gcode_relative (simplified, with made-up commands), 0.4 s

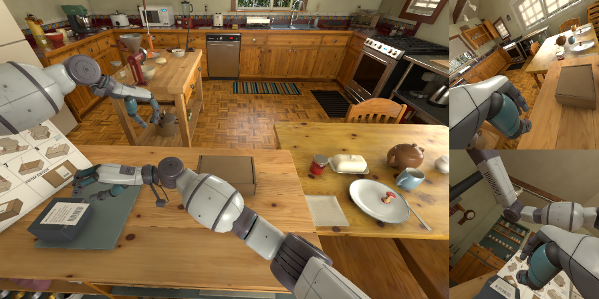R 440 473 172, -31 81 -50, -17 47 87, 25, tips 21 35 153, 30 81 155, 6 81 154. L 732 394 250, 2 -9 -100, -78 62 -7, 19, tips 22 -38 153, 30 -78 155, 6 -78 155. Base. Head 9 41. Camera 165 13 647, 74 11 -66, 15 -99 0

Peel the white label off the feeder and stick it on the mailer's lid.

T1 G91 G1 X-6.8 Y13.0 Z-60.7 A0.0 B0.0 C0.5 S25.7
T2 G91 G1 X0.0 Y0.0 Z0.0 A0.0 B0.0 C0.0 S19.5
